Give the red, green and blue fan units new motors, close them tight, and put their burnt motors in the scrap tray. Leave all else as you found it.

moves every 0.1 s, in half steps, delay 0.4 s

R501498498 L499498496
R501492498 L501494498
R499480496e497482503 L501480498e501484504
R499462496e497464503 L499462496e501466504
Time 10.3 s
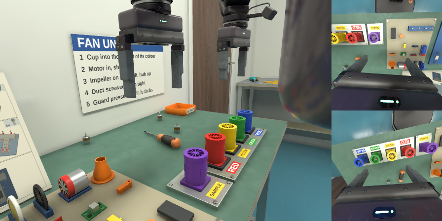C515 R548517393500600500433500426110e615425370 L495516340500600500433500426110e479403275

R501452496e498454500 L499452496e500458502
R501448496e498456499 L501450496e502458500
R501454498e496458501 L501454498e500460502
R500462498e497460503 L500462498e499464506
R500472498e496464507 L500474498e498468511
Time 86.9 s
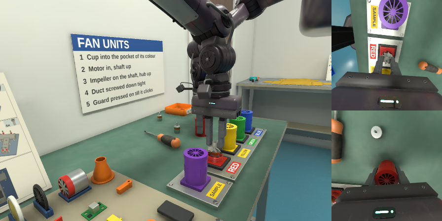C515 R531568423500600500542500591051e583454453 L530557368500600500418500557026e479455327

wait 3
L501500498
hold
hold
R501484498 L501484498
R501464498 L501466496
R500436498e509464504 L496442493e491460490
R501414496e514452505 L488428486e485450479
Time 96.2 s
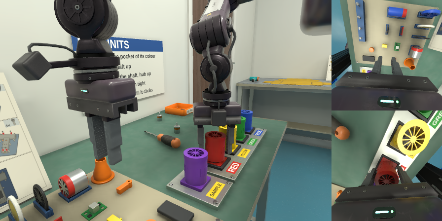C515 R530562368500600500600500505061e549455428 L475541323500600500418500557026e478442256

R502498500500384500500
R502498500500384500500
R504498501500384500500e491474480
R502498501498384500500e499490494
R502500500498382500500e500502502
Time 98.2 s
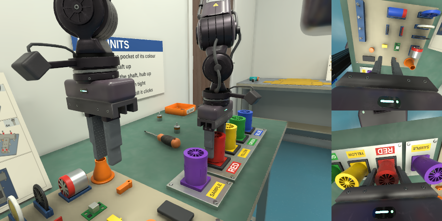C515 R530562368500600500439500420052e542434414 L475541323500600500418500557026e478441256

R502500501500550500500
R502500501500600500500
R502500501500616502500
R502500501500618502500
R502500501500618500500
R502500501500616500500
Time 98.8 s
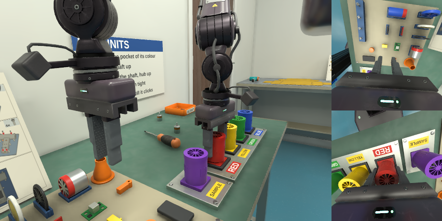C515 R530562368500600500421500439051e542436415 L475541323500600500418500557026e478441256

R502500501500616500500
R502500501500616500500
R502500501500618502500
R502500501500618502500
R502500501500616500500e513530509
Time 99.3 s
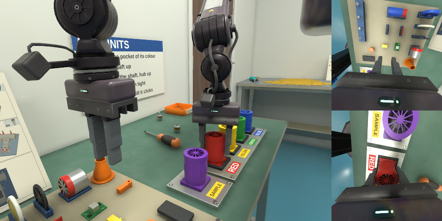C515 R530562368500600500411500545051e546447425 L475541323500600500418500557026e478441256

R502500501500616500500
R502500501502618500500
R502500501502618500500
R502500501500616500500
R502500501500616500500e507514502
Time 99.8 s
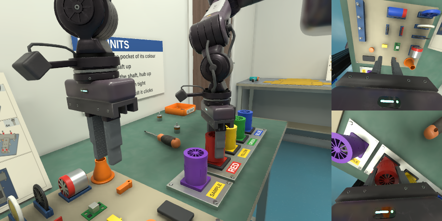C515 R530562368500600499501501600051e551458430 L475541323500600500418500557026e478441256

R504500501502618500500e500504498
R502500501502618500500e495496497
R504500501500616500500e500500498
R504500501500616500500e498496499
R504500499500618500500e500504500
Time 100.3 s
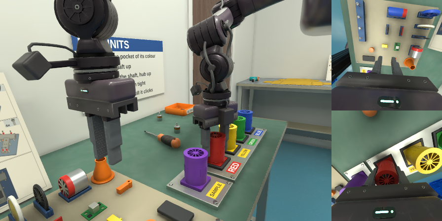C515 R530562368500600500591500542051e555466432 L475540323500600500418500557026e478441256

R502500500500618500500e498500499
R502500500500618500500e502506500
R502500500500616500500e500500500
R502500501498616500500e502500501
R502500501500610500510
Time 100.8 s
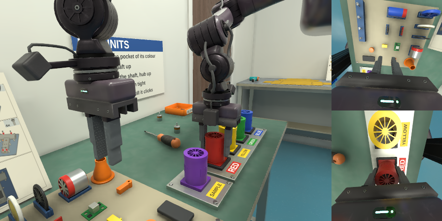C515 R530562368500600500577500437051e555466432 L475541323500600500418500557026e478441256

R502500501500568500509
hold
R502500500500504502500
hold
hold
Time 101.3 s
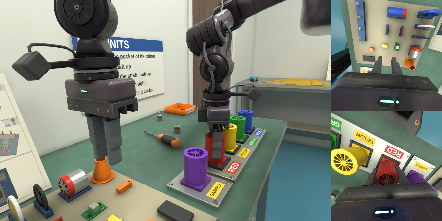C515 R530563368501600500484500401051e556468432 L475541323500600500418500557026e478441256

hold
hold
R502498501
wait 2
R502498500500450500500
R502500500500400500500e485470495
R502500500500384500500
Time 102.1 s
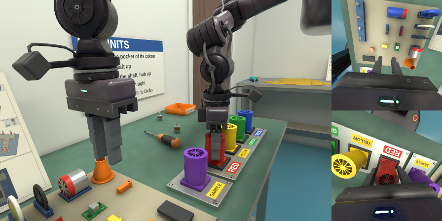C515 R530563368500600500480500402060e556469432 L475541323500600500418500557026e478441256

R504498499500382500500
R504498501500382500500e484464492
R502498501500384500500
R502498501500384500500
R502500500500384500500e482462484
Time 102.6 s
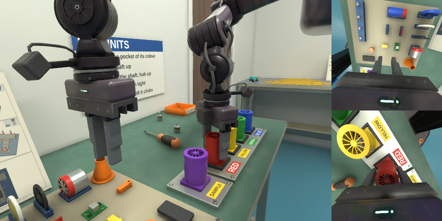C515 R530563368500600500548500413060e554464431 L475541323500600500418500557026e478441256

R502500500500382500500
R502498500500382500500
R504498499500384500500e482460478
R502498501500384500500
R502498501500384500500
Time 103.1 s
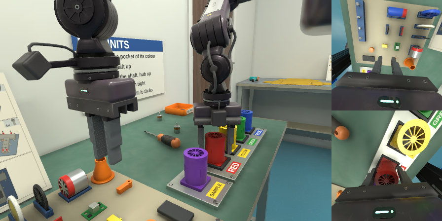C515 R530563368500600500600500506060e549454428 L475540323500600500418500557026e478441256

R502500500498384500500e484460469
R502500500498384500500e488466474
R502498501500382500500e495486489
R502498501500382500500e500500500
R502498501500384500500e500502502
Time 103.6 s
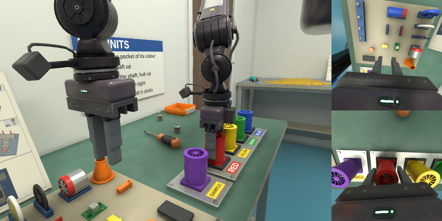C515 R530563368500600500539500592060e545443422 L475541323500600500418500557026e478441256

R502498500500384500500e500500500
R502500500500384500500e500500500
R504500499498382500500e503502505
R504498499498382500500e500500500
R502498500500382500500e497496495
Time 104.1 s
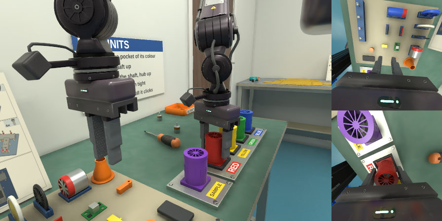C515 R530563369500600500434500575060e543439418 L475541323500600500418500557026e478441256

R502500500500384500500e500502502
R502500501500384500500
R502498501500390500486
R502498500500432500500
hold
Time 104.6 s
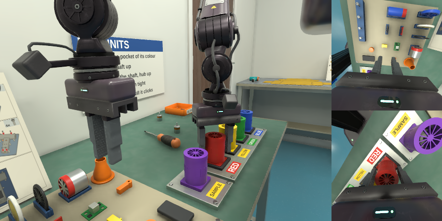C515 R530563368500600500404500472060e543438418 L475541323500600500418500557026e478441256

hold
hold
hold
hold
R502500501500500502494
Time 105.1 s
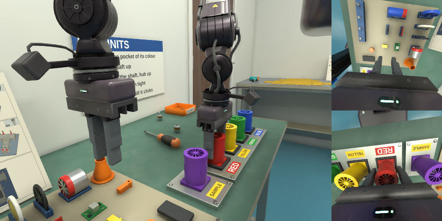C515 R530563368500600500439500421053e542435414 L475541323500600500418500557026e478442256

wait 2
R502500501500500500500
hold
R502500501500526500500
R502500501500574500500
R502500501500606500500
